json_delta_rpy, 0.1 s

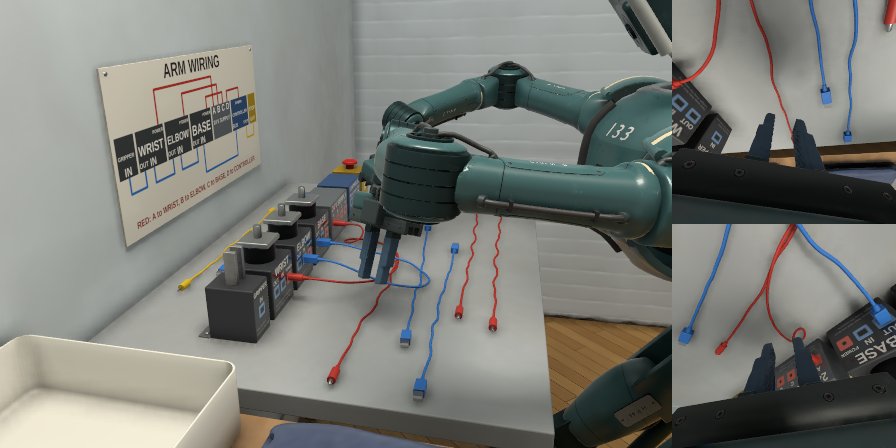R 520 -247 85, 29 -19 -94, 56 83 1, 24. L 453 87 94, 17 31 -94, -88 47 0, 24. Base. Camera 263 921 483, 27 -90 -34, -96 -27 -3

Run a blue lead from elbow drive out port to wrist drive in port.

{"right": {"position": {"x": -7.1, "y": -10.9, "z": -0.4}, "rotation": {"roll": -0.4, "pitch": 0.2, "yaw": -3.7}}, "left": {"position": {"x": -5.6, "y": 3.0, "z": -0.9}, "rotation": {"roll": 0.0, "pitch": -0.1, "yaw": 2.4}}}
